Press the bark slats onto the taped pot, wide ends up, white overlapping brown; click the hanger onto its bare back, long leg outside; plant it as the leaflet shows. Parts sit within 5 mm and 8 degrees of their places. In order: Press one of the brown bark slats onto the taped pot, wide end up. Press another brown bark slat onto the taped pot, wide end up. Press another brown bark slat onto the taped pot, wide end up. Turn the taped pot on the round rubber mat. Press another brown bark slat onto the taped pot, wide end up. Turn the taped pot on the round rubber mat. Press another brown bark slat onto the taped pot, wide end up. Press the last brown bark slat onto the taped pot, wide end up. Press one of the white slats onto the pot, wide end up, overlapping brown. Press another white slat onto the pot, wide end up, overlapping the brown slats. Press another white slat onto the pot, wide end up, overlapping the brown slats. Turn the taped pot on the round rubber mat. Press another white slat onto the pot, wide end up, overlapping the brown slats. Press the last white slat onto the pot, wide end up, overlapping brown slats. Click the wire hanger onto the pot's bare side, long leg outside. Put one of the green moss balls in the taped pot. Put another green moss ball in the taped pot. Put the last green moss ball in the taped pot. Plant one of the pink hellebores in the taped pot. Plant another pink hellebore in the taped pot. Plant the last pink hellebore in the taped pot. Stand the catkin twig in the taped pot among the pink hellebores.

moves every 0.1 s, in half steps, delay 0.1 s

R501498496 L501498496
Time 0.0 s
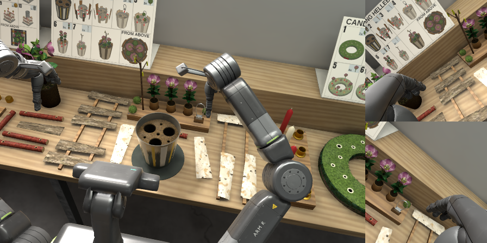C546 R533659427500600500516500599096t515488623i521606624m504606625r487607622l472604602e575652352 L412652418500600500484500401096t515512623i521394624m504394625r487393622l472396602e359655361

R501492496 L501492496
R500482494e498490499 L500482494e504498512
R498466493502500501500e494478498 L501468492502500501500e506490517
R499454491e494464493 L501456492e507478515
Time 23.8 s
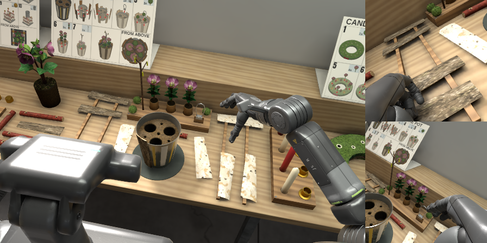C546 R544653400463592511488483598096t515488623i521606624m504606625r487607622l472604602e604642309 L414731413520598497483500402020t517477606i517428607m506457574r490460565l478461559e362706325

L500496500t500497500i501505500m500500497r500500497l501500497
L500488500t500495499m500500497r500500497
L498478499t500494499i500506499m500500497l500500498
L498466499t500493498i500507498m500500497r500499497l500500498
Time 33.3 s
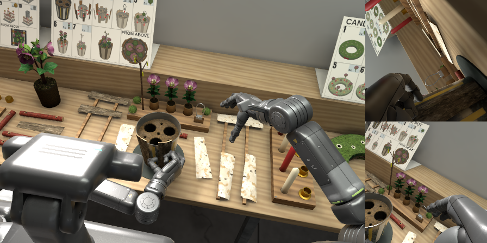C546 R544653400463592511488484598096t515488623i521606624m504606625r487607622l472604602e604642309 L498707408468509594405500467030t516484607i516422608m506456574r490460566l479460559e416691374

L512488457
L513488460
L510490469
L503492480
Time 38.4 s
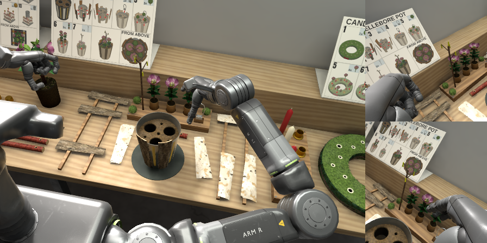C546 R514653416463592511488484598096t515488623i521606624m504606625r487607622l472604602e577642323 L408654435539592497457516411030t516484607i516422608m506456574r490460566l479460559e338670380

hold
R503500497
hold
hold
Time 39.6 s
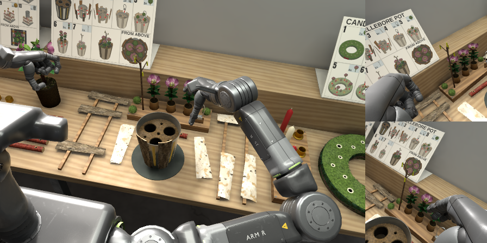C546 R516653415462592511488483598095t515488623i519606624m504591624r487598623l472601604e576642323 L410654434539592498457516411030t516484607i516422608m506456574r490460566l479460559e337670381

Rm502464456r503451448l507441464
Rm501487472r502477456l505465455
Rr501496479l501492465
Rm500499495l500500488
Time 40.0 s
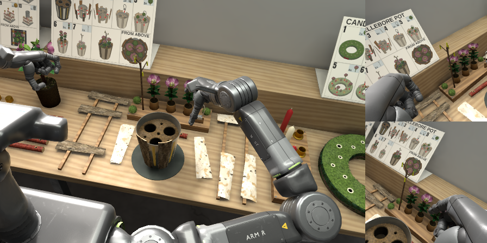C546 R516653415462592511488483598072t515488623i515605624m506544579r490539571l479538569e576642323 L410654434539592498457516411030t516484607i516422608m506456574r490460566l479460559e337670381

Rr500500498l501500498
Rr500501496l501500497
Rl500501497
Rr500500498
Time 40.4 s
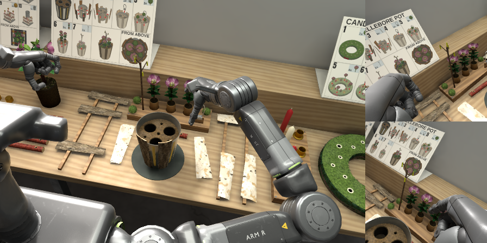C546 R516653415462592511488483598072t515488623i515605624m506544575r490540567l479539561e576642323 L410654434539592498457516411030t516484607i516422608m506456574r490460566l479460559e337670381

hold
hold
hold
Rr500501500
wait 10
R514498490499498502500 L500508504500498500500t500501500i500499500
R533496481500496504500 L503522514499498502500
R564496467503494503500 L511544528499496504500
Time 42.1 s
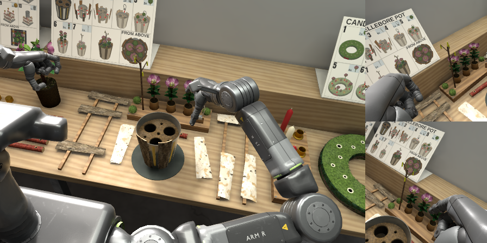C546 R518653414462592511488484598072t515488623i515605624m506544575r490540566l479539560e576642323 L410655435539592498458516411030t516484607i516422608m506456574r490460566l479460559e337670380

R585498457504494501500 L515558538498492506500
R598500452503498499500 L520576548497490507500
R595500453501502496500 L519586557497488507500
R574500462497506497500 L518590560497488507500
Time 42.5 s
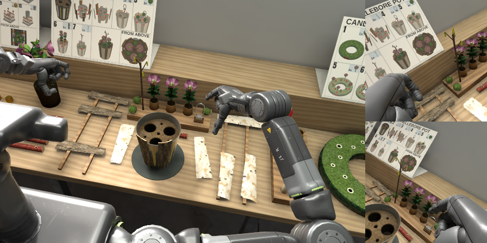C546 R535653406461591512485481597072t515488623i515605624m506544575r490540566l479539560e579644310 L413668444535594498461512409031t516485607i516421608m506456574r490460566l479460559e340674381

R549500474496506499500 L518592560496488509500
R522502487 L519592563496488509500
L519594563497488507500
R498498499498500499500 L519594563497488507500
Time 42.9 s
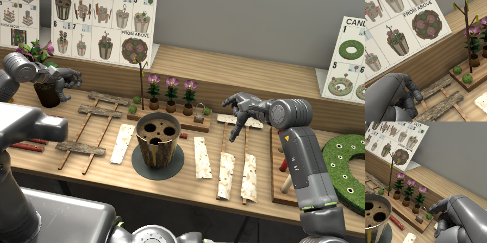C546 R544654401462592512488483598072t515488623i515605624m506544575r490540566l479539560e579644302 L417687456529596497468507405031t516485607i516421608m506456574r490460566l479460559e347680383

L518592560497488507500
L520590561497488507500
L518588558497488507500
R497498497 L518582554499488508500
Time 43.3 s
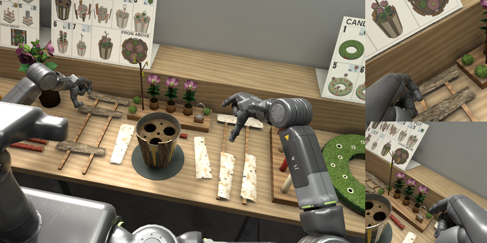C546 R544654401462592511488484598072t515488623i515605624m506544575r490540566l479539560e579644302 L421706469525597496476502403031t516485607i516421608m506456574r490460566l479460559e357684386

L514570548499490508500
L510552536500492506500
L506532524
L500512511
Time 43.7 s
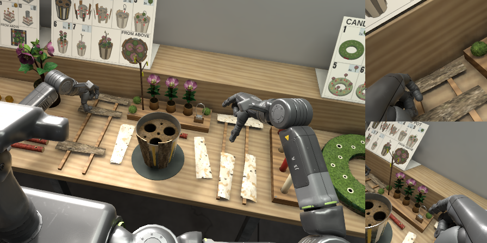C546 R544654401462592511488484598072t515488623i515605624m506544575r490540566l479539560e579644302 L424720478520598495481499402031t516485607i516421608m506456574r490460566l479460559e368685389

hold
L498498499
hold
hold
hold
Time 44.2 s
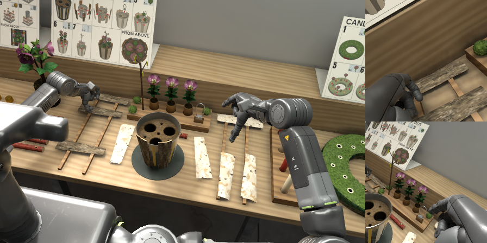C546 R544654401462592511488484598072t515488623i515605624m506544575r490540566l479539560e579644302 L424721479520598496482500402031t516485607i516421608m506456574r490460566l479460559e369685390

hold
hold
hold
hold
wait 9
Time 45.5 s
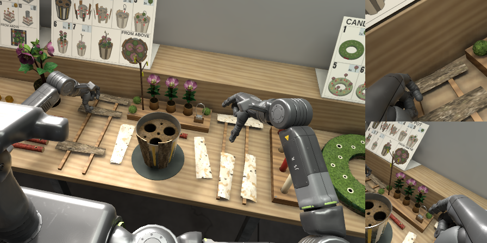C546 R544654401462592511488484598072t515488623i515605624m506544575r490540566l479539560e579644302 L424721479520598496482500402031t516485607i516421608m506456574r490460566l479460559e369685390

hold
hold
hold
hold
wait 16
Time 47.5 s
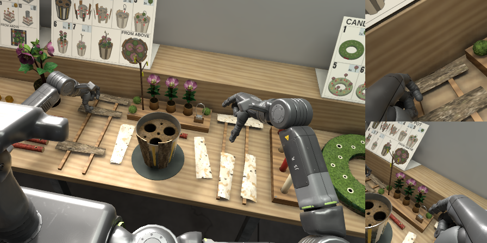C546 R544654401462592511488484598072t515488623i515605624m506544575r490540566l479539560e579644302 L424721479520598496482500402031t516485607i516421608m506456574r490460566l479460559e369685390

hold
hold
hold
hold
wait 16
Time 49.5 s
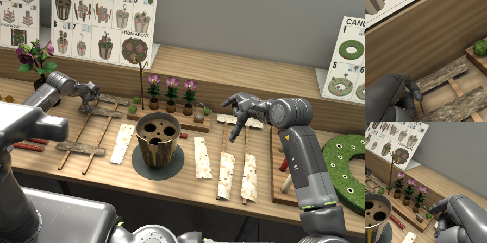C546 R544654401462592511488484598072t515488623i515605624m506544575r490540566l479539560e579644302 L424721479520598496482500402031t516485607i516421608m506456574r490460566l479460559e369685390

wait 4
L496506499
L496516499
L496528499500498500500
L496534499
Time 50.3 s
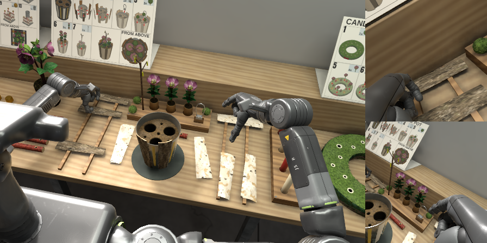C546 R544654401462592511488484598072t515488623i515605624m506544575r490540566l479539560e579644302 L424723479520598496482500402031t516485607i516421608m506456574r490460566l479460559e369686389

L496534499
L498528499
L498518499501500498500
L498510499
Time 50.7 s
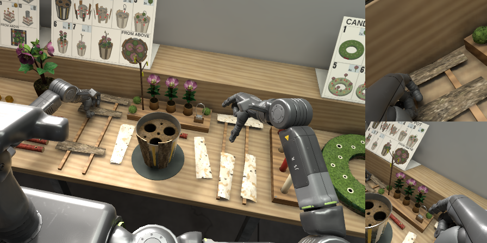C546 R544654401462592511488484598072t515488623i515605624m506544575r490540566l479539560e579644302 L424730479520598496483500402031t516485607i516421608m506456574r490460566l479460559e371688388

L499504497
hold
hold
Lt500497499i500503500
Lt501492499i501509500
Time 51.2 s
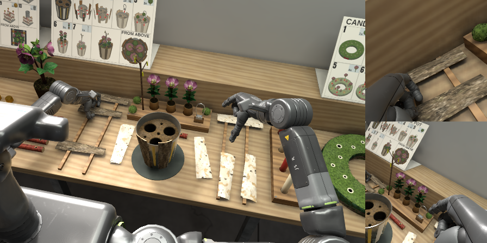C546 R544654401462592511488484598072t515488623i515605624m506544575r490540566l479539560e579644302 L424731479521598496483500402031t516485607i516421608m506456574r490460566l479460559e371689388

Lt501488499i501512500
Lt501493500i501504500
Lt500499500i500501499m500500499r500500499
Lt499498499i500501498m500500497r500500497l500500498
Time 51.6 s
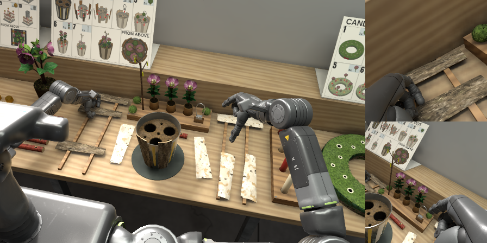C546 R544654401462592511488484598072t515488623i515605624m506544575r490540566l479539560e579644302 L424731479521598497483500402021t517478607i517428608m506456574r490460566l479460559e371689388

Lt499497498i500504498
L498496499t500495499i501505499m500500497r500500497l500500497
L496492499i501506499m500500497r500500497
L496482499t500494499m500500497r500500497l500500498
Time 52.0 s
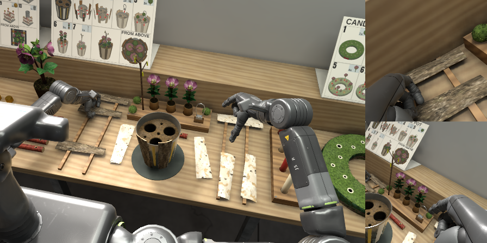C546 R544654401462592511488484598072t515488623i515605624m506544575r490540566l479539560e579644302 L424731479520598496483500402021t517478606i517428607m506456571r490460563l479460557e371689388

L498472499t501493498i501507498m500500497r500500497l500499498
L498460499t501491497i501508497m500500497r500500497l501499498
L498454499t501493498i501507498m500500497l501499498
L498456499t500495499i501505499m500500497r500499498l500499498
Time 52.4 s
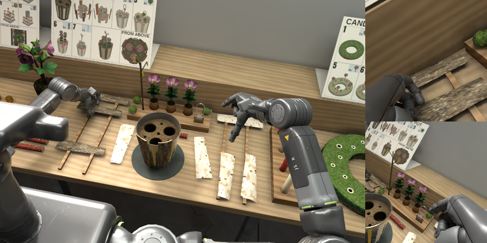C546 R544654401462592511488484598072t515488623i515605624m506544575r490540566l479539560e579644302 L424726479521598497483500402021t517478607i517428608m506456568r490460560l479460554e370688389

L496468499t500496499i501504499
L496482499m500499499r499498499
hold
hold
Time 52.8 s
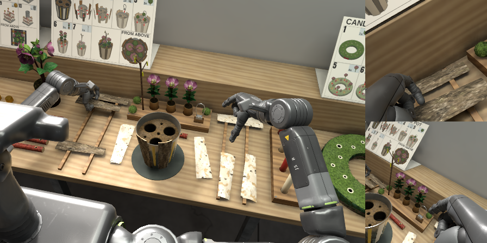C546 R544654401462592511488484598072t515488623i515605624m506544575r490540566l479539560e579644302 L424720479521598497483500402021t517478607i517428608m506456565r490459558l478459552e369686390

hold
hold
hold
L496496499
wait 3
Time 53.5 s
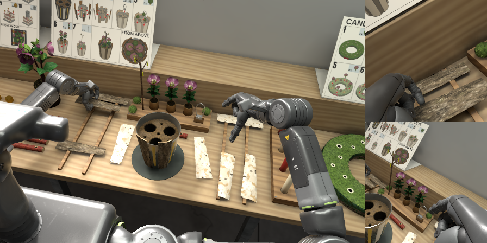C546 R544654401462592511488484598072t515488623i515605624m506544575r490540566l479539560e579644302 L424720479521598497483500402021t517478607i517428608m506455565r490458557l478459552e369685390

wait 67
L500490494506504502500e486498497
L503480486514508503500
L507464477526514504500
L512456468535520505500
